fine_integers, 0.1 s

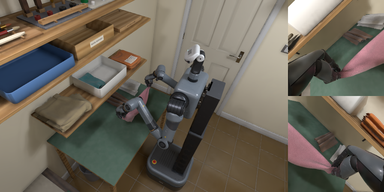R 437 -181 229, -7 -1 -100, 99 11 -7, 0, tips 15 35 124, 24 51 125, 6 52 125, -13 48 121. L 446 249 231, -7 1 -100, -99 12 7, 0, tips 16 -35 124, 24 -52 125, 6 -50 125, -13 -48 121. Base. Camera -58 998 1365, 29 -64 -71, -88 -47 7
43709,-18096,22945,-20671,-23061,837,5,1474,3509,12426,2385,5150,12525,560,5178,12547,-1263,4769,12051,44636,24851,23134,20580,-23114,-808,0,1628,-3532,12417,2386,-5162,12529,560,-5020,12523,-1263,-4784,12127,0,0,0

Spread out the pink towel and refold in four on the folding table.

45518,-18184,22137,-20908,-23324,283,0,2163,7173,10673,2191,2912,11437,560,3885,11856,-1264,4802,12050,46460,24842,22254,20814,-23368,-255,0,2156,-7058,10655,2189,-2798,11440,560,-3889,11894,-1265,-4807,12125,-2,0,0
